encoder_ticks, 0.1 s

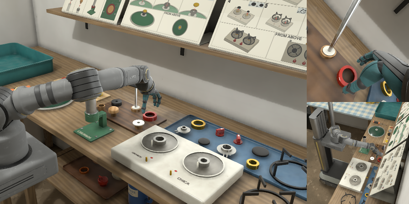R joints -130 -71 -111 78 -74 38 20, 641 -53 882, -1 8 -100, 99 12 0, 72, tips 13 -3 105, 17 82 106, 3 82 106. Torso joints 543. Base. Camera -252 -895 1499, 66 61 -43, 69 -73 2
573,1235,789,2933,1203,2484,2276,72,13,-3,105,17,82,106,3,82,106,543,0,0,2048

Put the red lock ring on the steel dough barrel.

597,1184,814,2879,1368,2483,2151,72,13,-4,105,17,82,106,3,83,105,542,0,0,2048
